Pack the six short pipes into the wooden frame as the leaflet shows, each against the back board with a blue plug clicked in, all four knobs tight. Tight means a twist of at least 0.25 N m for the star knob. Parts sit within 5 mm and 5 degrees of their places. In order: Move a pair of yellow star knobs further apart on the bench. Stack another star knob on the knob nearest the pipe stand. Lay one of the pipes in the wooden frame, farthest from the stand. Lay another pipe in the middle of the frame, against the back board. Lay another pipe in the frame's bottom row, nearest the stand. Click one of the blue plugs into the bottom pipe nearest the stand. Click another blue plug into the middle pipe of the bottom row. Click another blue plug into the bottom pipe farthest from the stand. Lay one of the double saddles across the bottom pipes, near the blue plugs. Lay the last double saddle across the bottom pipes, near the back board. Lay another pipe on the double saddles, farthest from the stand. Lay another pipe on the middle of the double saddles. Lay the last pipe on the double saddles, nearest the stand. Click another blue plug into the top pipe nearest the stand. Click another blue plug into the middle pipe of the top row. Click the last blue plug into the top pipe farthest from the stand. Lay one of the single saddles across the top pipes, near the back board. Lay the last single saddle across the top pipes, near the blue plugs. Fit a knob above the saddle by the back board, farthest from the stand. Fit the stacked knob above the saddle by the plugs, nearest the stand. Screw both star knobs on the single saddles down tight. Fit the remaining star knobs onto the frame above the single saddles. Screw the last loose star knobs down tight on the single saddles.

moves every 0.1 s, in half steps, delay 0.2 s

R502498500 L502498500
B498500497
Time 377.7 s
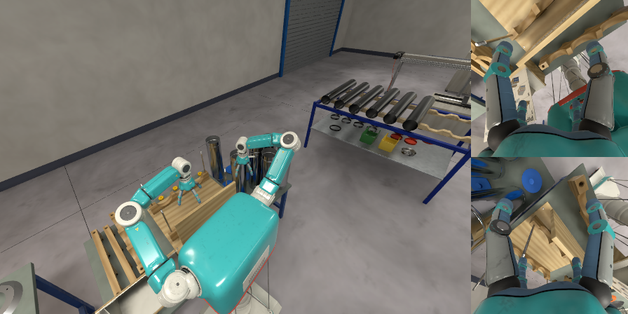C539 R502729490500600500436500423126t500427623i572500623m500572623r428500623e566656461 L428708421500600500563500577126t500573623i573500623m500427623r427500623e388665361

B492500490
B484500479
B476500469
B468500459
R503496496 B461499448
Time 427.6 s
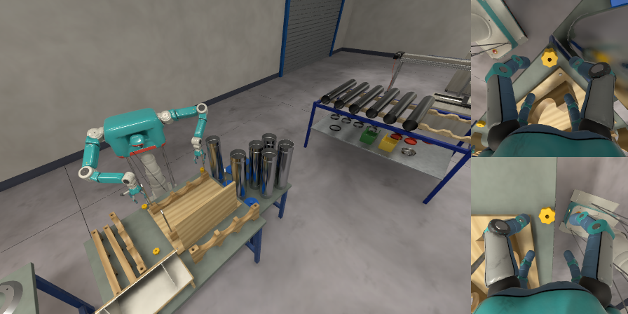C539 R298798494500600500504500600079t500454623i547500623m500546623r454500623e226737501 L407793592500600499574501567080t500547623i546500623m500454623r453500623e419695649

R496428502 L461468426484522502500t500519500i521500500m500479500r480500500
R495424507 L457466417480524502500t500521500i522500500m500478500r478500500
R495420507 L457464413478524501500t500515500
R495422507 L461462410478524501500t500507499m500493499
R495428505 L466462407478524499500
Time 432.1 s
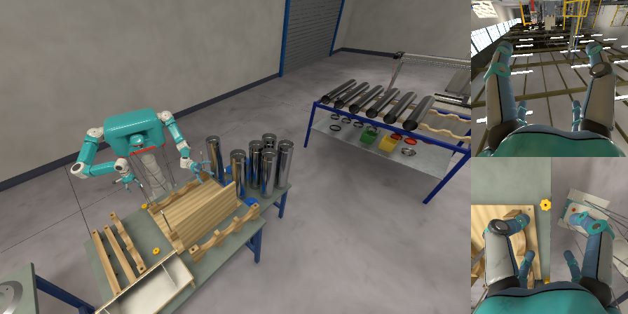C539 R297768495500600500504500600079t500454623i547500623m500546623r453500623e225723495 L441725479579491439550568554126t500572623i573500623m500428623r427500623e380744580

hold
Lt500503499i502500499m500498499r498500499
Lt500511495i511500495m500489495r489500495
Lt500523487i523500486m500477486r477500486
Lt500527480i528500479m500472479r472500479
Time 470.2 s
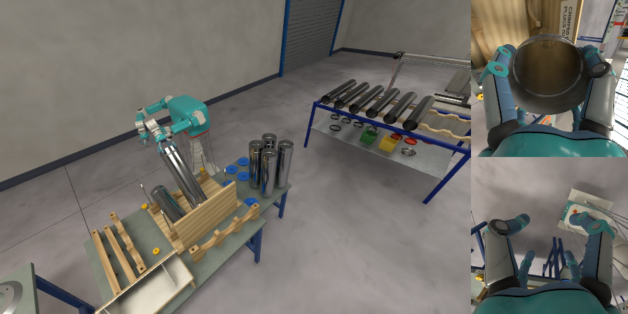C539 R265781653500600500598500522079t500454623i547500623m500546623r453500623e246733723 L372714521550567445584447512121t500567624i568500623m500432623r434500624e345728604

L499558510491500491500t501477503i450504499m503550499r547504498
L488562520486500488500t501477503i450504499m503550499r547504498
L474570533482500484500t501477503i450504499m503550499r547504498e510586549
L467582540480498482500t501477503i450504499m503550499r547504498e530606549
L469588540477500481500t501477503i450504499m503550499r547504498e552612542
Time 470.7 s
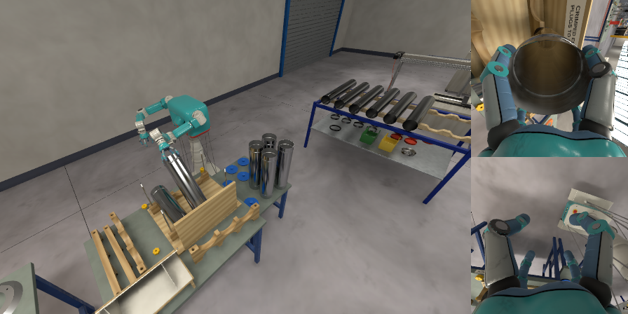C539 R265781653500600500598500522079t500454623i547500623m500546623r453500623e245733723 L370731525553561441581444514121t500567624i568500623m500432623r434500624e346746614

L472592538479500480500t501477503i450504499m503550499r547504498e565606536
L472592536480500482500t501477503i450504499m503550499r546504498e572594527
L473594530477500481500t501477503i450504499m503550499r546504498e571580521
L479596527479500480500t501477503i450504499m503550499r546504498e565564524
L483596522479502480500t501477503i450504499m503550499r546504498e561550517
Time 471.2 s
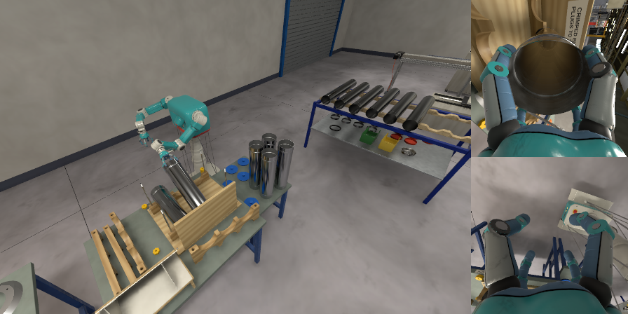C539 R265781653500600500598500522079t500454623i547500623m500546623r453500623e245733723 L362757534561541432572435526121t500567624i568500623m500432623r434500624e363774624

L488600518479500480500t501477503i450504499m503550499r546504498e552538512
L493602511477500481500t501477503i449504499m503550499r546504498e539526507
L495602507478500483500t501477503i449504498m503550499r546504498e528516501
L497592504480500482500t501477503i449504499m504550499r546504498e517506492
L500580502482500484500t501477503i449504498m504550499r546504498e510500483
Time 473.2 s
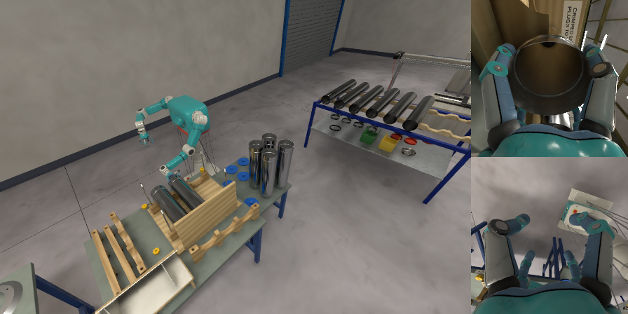C539 R265781653500600500598500521079t500454623i547500623m500546623r453500623e245733723 L360804536566499425552429547126t500570623i571500623m500426622r429500622e377782621

L497498510t500518488i517500489m500487491r484500490
L490496517t500514491i515500490m500486490r483500489
L485496522t500508495i508500494m500491493r490500493
L483496522m500498498r498500498
L488476516500504500500m500501501
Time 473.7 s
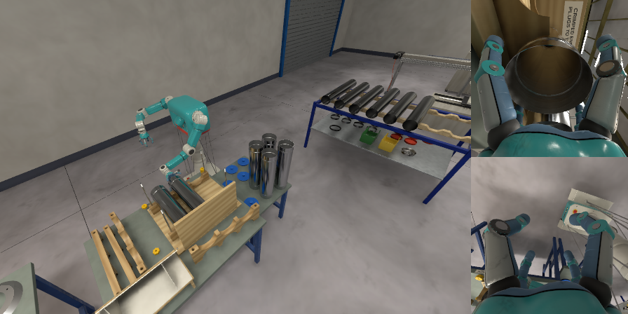C539 R265781653500600500598500521079t500454623i547500623m500546623r453500623e245733723 L358804539567500425552429547126t500586614i587500615m500413614r413500614e376782623

L495446509500510500500
L499426506500508500500m500501501
L501414506
L502408502
L506406499500498502500
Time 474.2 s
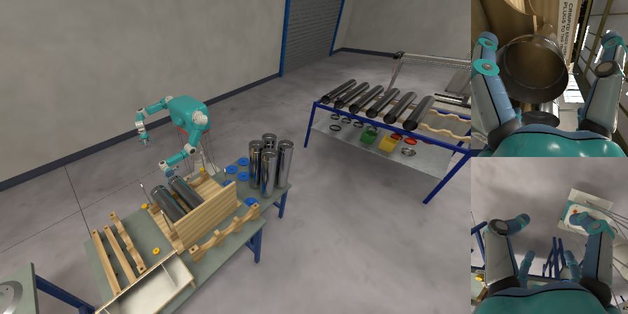C539 R265781653500600500598500522079t500454623i547500623m500546623r453500623e245733723 L355790542563500422555429544126t500587614i587500614m500413614r413500614e378785628

L515402494501492506500
L526400485501486510500
L539404477502480514500
L549406474502476518500
L557412473503474522500
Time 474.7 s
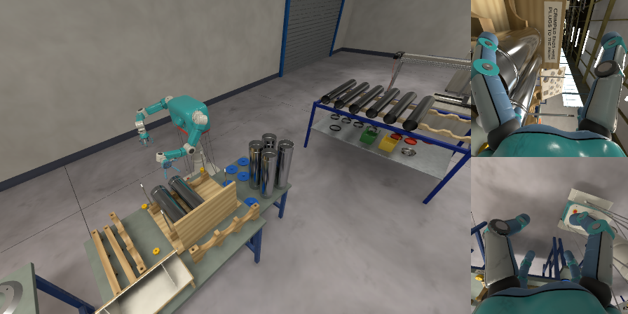C539 R265781653500600500598500522079t500454623i547500623m500546623r453500623e245733723 L359767539568505427556431547126t500587614i587500614m500413614r413500614e374782624

L561418470503474524500
L567422472503474524500
L571426475503472524500
L574430477503472524500e483444442
L574434479505474524500e476436451
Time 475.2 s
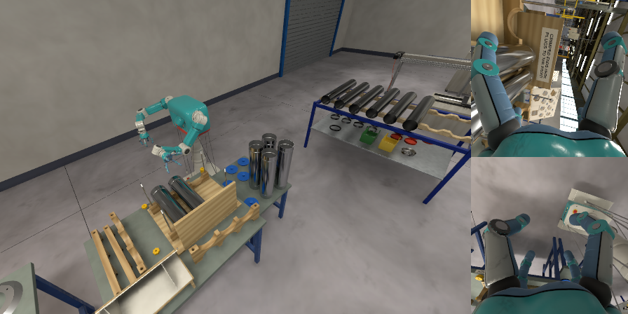C539 R265781653500600500598500522079t500454623i547500623m500546623r453500623e245733723 L376744532581523447556442559126t500587614i587500614m500413614r413500614e367769608

L576438482505474524500e478434452
L579442486503474524500e480428452
L583444488503474526500e488424451
L585446489503474526500e494418448
L588448493501474526500e502418449
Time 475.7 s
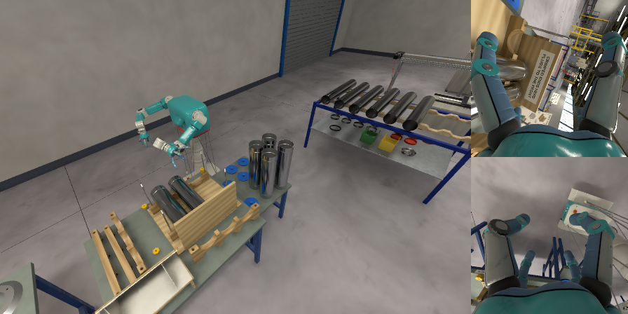C539 R265781653500600500598500521079t500454623i547500623m500546623r453500623e245733723 L397728527584545470551452571126t500587614i587500614m500413614r413500614e362750594

L590452497501476526500e508414453
L593456501501476528500e524416451
L595460504501478528500e531412454
L597464506501478528500e537412459
L598468510499478528500e555420457
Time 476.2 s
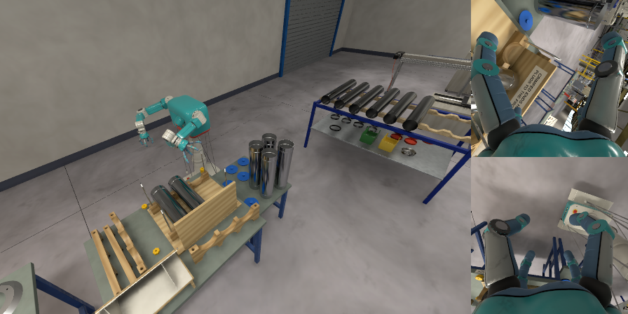C539 R265781653500600500598500522079t500454623i547500623m500546623r453500623e245733723 L422716526574566490544463582126t500587614i587500614m500413614r413500614e366726580

L602476513500478530500e560418464
Re500500500 L605482517500480530500e565416470
L603488521497480529500e577428472
L606494523496480529500
L606504525496480529500e587440487
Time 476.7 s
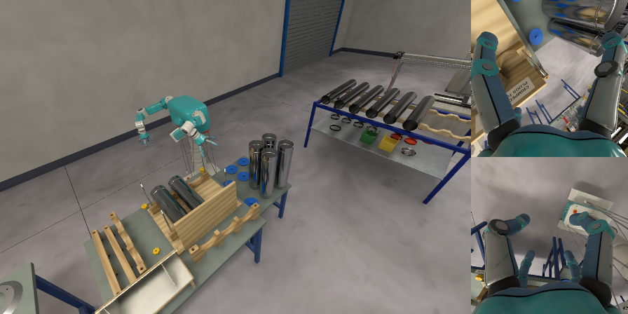C539 R265781653500600500598500522079t500454623i547500623m500546623r453500623e245733723 L449709529553585504535474590126t500587614i587500614m500413614r413500614e384703571

L604514527495482527500e590444493
L598520530493484525500e590460497
L597528532493482525500
L595538535493482525500
L591544535493484523500
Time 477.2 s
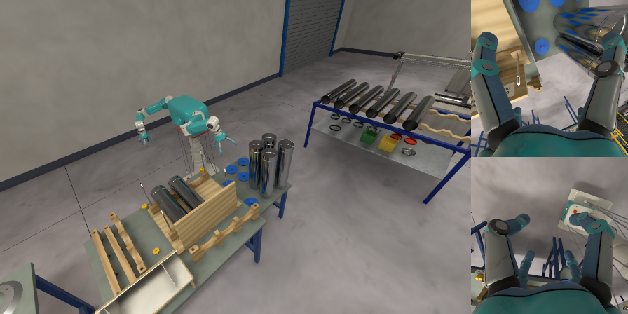C539 R265781653500600500598500522079t500454623i547500623m500546623r453500623e245733723 L477713536528596507523486596126t500587614i587500614m500413614r413500614e410691569

L587548536493484521500
L583554538490484519500
L573552535490486517500
L558544531492488515500
L537528522495492509500
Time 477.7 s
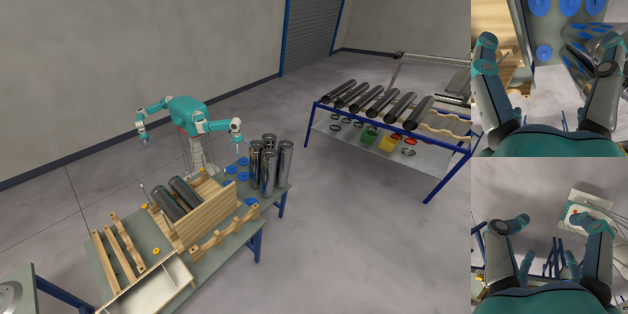C539 R265781653500600500598500522079t500454623i547500623m500546623r453500623e245733723 L502729547504600502508498600126t500587614i587500614m500413614r413500614e435691573

hold
L502498502
hold
hold
hold
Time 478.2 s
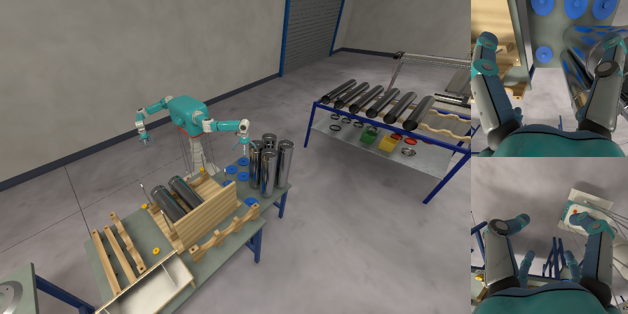C539 R265781653500600500598500521079t500454623i547500623m500546623r453500623e245733723 L507733550500600500505500600126t500587614i587500614m500413614r413500614e441691575

B498500500
B489500500
B475500499
B462500499
B453500498
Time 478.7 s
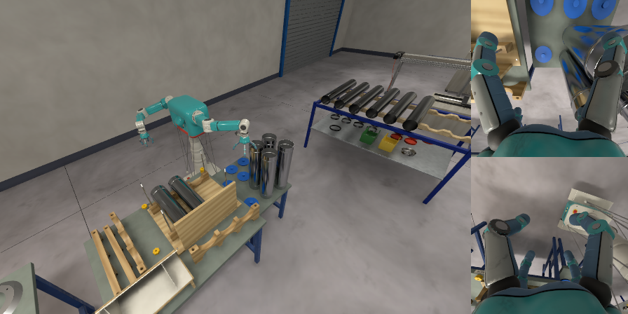C539 R268782655500600500598499521079t500454623i547500623m500546623r453500623e250733727 L509733551501600500505500600126t500587614i587500614m500413614r413500614e445692579

B448500497
B447500497
B451500497
B461500497
B475500497
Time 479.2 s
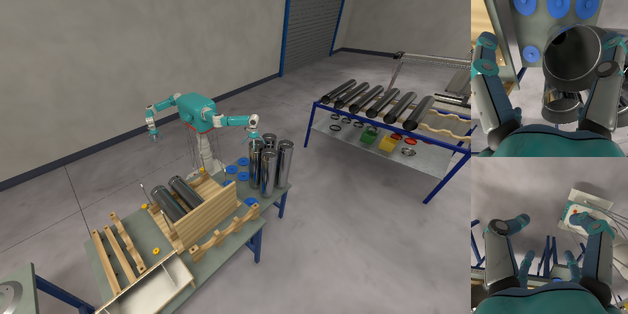C539 R288781674500600500598500521079t500454623i547500623m500546623r453500623e270733745 L530733570500600500505500600126t500587614i587500614m500413614r413500614e465691597

B489500498
hold
hold
hold
hold
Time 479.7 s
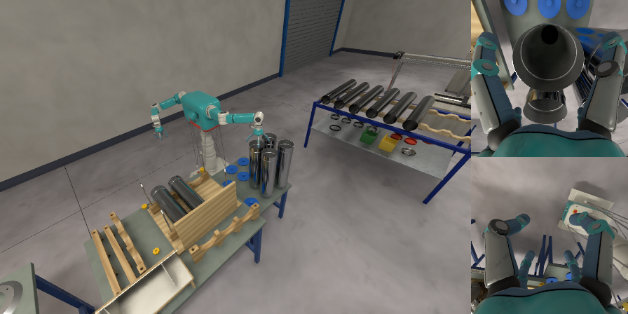C539 R294781680500600500598500521079t500454623i547500623m500546623r453500623e275733750 L535733574500600500506500600126t500587614i587500614m500413614r413500614e469691601

hold
L498502500 B500500500
L491522509
L484544516
L487552510
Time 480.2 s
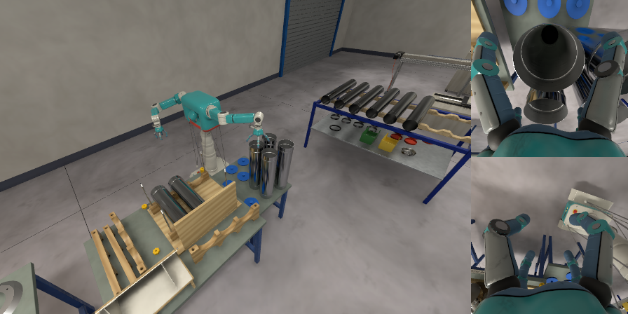C539 R294781680500600500598500521079t500454623i547500623m500546623r453500623e275733750 L535734575500600500506500600126t500587614i587500614m500413614r413500614e467692600

L495548505
L500528504
L502508502
hold
hold
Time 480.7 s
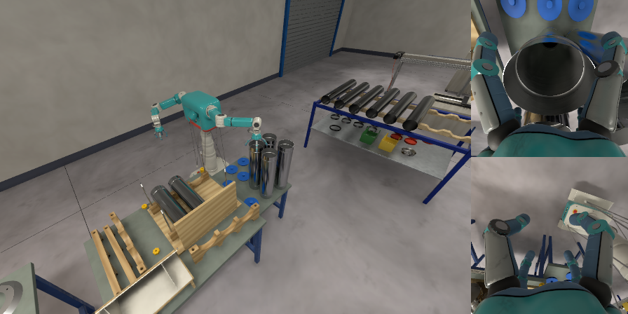C539 R294781680500600500598500521079t500454623i547500623m500546623r453500623e275733750 L533745577500600500506500600126t500587614i587500614m500413614r413500614e463695598

Lt500494504i496500503m500504503r503500503
Lt500486509i488500508m500512508r511500508
Li488500508m500512508r512500508
Lt500488505i487500506m500513506r514500507
Lt500491501i487500503m500514503r514500503
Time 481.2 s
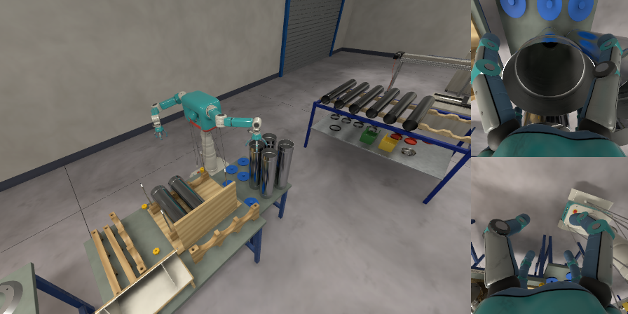C539 R294781680500600500598500521079t500454623i547500623m500546623r453500623e275733750 L533745577500600500506500600126t500578620i581500618m500419619r418500618e463695598

Lt500496500i488500502m500513502r513500502
Lt500508496i490500500m500497499r497500499
Lt500498501i484500504m500516504r516500505
Lt500484504i466500504m500535504r536500505
Lt500471505i452500500m500551500r553500501
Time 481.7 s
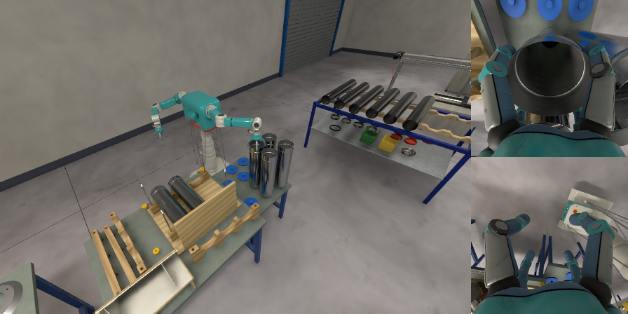C539 R294781680500600500598500521079t500454623i547500623m500546623r453500623e275733750 L532745577500600500506500600126t500574621i566500622m500430623r428500622e463695598

Lt500475504i451500499m500549499
hold
hold
Li452500499
hold
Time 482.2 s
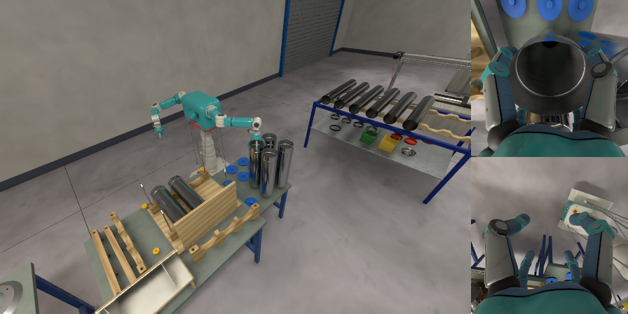C539 R294781680500600500598500521079t500454623i547500623m500546623r453500623e275733750 L532745577500600500506500600121t500568623i566500623m500434623r432500623e463695598

hold
hold
hold
hold
hold
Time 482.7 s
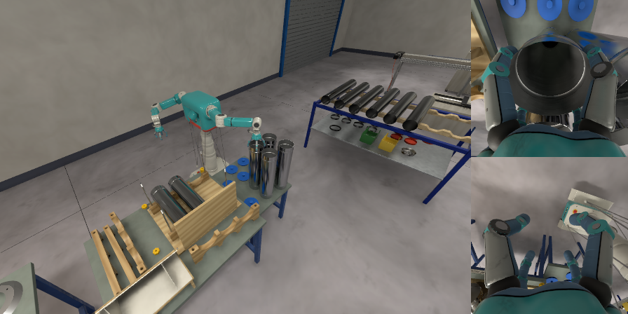C539 R294781680500600500598500521079t500454623i547500623m500546623r453500623e275733750 L532745577500600500506500600121t500568623i566500624m500433623r432500623e463695598

L502474502
L500448500
L490426499500504498500i453499499m501548499r549499500
L473414497500508496500i453499499m501548499r550499500
L448420488499514494500i453499499m501548499r550499500
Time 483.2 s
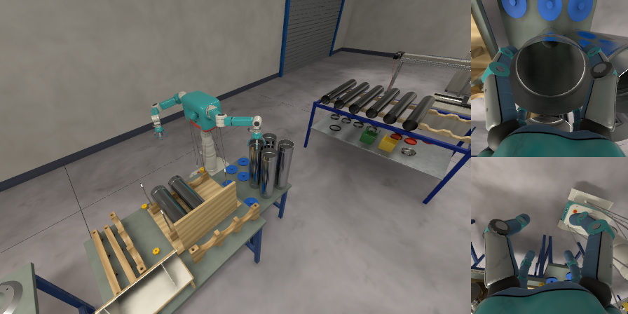C539 R295781680500600500598500521079t500454623i547500623m500546623r453500623e275733750 L532736576500600500507500600121t500569623i566500624m500434624r432500623e463693598

L427432481499522492500i453498499m502548499r550498500
L415440478501526492500i453498499m502548499r550498500e410476493
L411446483499526490500i453498499m502548499r550498500e405464500
L410448487499526490500i453498499m502548499r550498500e404476504
L410450487499528490500i453498499m502548499r549498500e408488507
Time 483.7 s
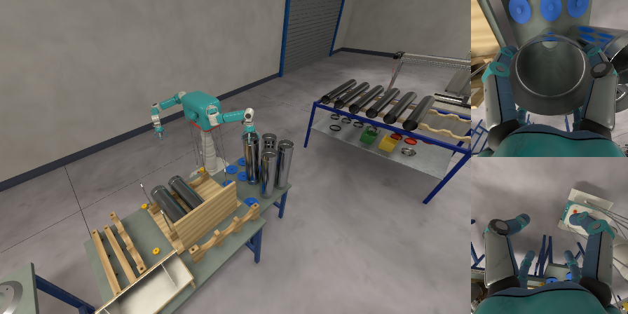C539 R294781680500600500598500521079t500454623i547500623m500546623r453500623e275733750 L515721572507600499524499597121t500569623i566500624m500434624r432500623e443686596

L408454487499528490500i453498499m502548499r550498500e409490513
L408454489497528490500i453498499m502548499r550498500e415502513
L408452493497528488500t501477504i453498499m502548499r550498500
L408452493497528488500i453498499m502548499r549498500
L407452495495528489500t501477504i453498499m503548499r549498500
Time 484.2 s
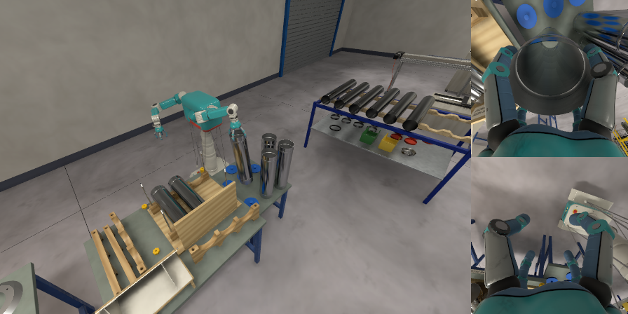C539 R294781680500600500598500521079t500454623i547500623m500546623r453500623e275733750 L489709568515599494549498587121t500569623i566500624m500434624r432500623e418685599

L405452498495528489500t501477504i453498499m503549499r549498500
L407452499497528488500t501477504i453497499m503549499r549497500
L409454499497530488500t501477504i453497499m503549499r549497500
L407454499495530489500t501477504i453497499m503549499r549497500
L405454502494528487500t501477504i453497499m503549499r549497500
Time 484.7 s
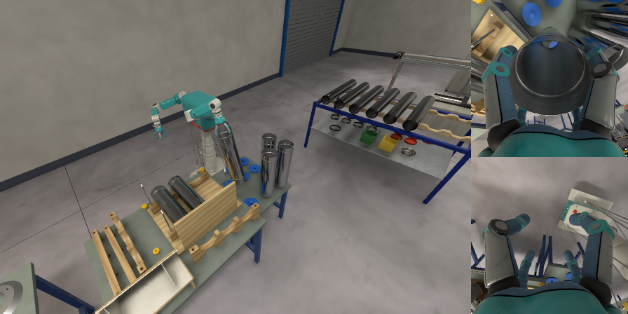C539 R294781680500600500598500521079t500454623i547500623m500546623r453500623e275733750 L463698566522597486571495571121t500569623i566500624m500434624r432500623e399685609

L405456502494528487500t501477504i453497499m503549499r549497500
L405458502494528487500t501477504i453497499m503549499r549497500
L404462504492528485500t501477504i453497499m504549499r549497500
L404466504492528485500t501477504i453497499m504549499r549497500
L401472500492528483500t501477504i453497499m504549499r549497500
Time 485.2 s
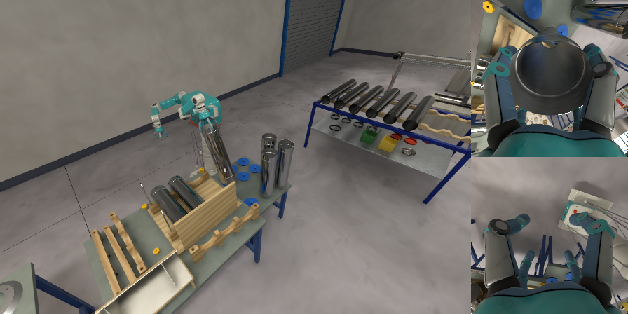C539 R294781680500600500598500521079t500454623i547500623m500546623r453500623e275733750 L433688565527593475588487546121t500569623i566500624m500434624r432500623e384686621

L401480500492528481500t501477504i453497499m504549499r549497500
L403494498489528477500t501477504i453497499m504549499r549497500
L405506498487526475500t501477504i453497499m504549499r549497500
L409522499489524473500t501478504i453497499m504549499r549497500
L417536500488522471500t501478504i453497499m504549499r549497500e466580534
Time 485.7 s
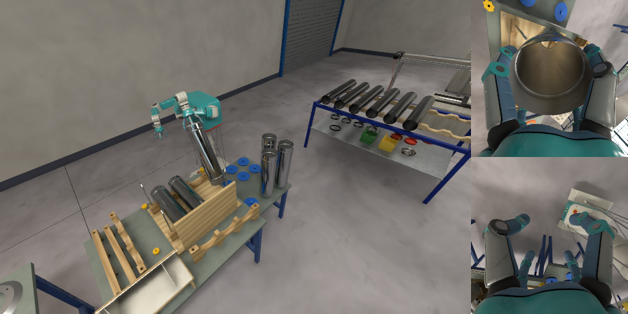C539 R294781680500600500598500521079t500454623i547500623m500546623r453500623e275733750 L408686564533587463594475525121t500569623i566500624m500434624r432500623e373693632

Re500502500 L437550492488520469500t501478504i453497499m504549499r549497500e478598517
L459558481490516469500t501478504i453497499m504549499r548497500e487590512
L496548466489510475500t501478504i453496499m505549499r548496500e495564507
L527530456490506483500t501478504i453496499m505549499r548496500e505540491
L543516454489502489500t501478504i453496499m505550499r548496500e511526478
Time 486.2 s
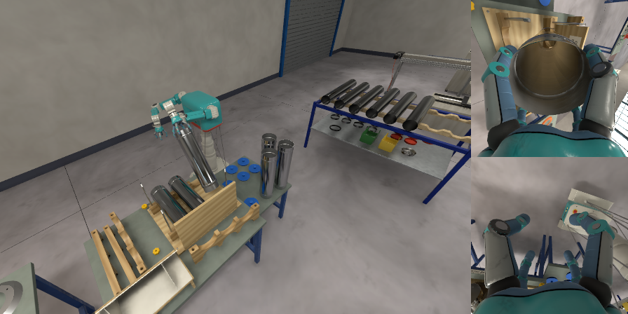C539 R294781680500600500598500521079t500454623i547500623m500546623r453500623e275733750 L391700560544575451588454509121t500568623i566500623m500433624r432500623e368712636

L541508459489500491500t501478504i453496499m505550499r548496500
L525500477t501478504i453496499m505550499r547496500
Lt501478503i453496499m505550498r547496500
Lt501478503i453496499m505550498r547496500
L500490504491498493500t501479503i453496499m505550498r547496500
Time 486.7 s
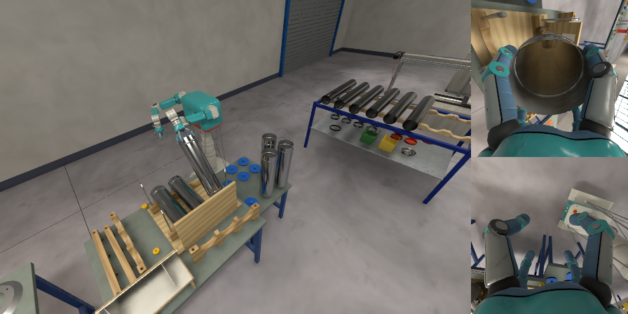C539 R294781680500600500598500521079t500454623i547500623m500546623r453500623e275733750 L399705549546572448587451509121t500569623i566500623m500433624r432500623e371715631

L502492504t501479503i453496499m505550498r547496500
L502492504491500491500t501479503i453496499m506550498r547496500
L500492504t501479503i453496499m506550498r547496500
L500492504491500493500t501479504i452496500m506550499r546496501
Lt502479504i453496500m506550499r546496501
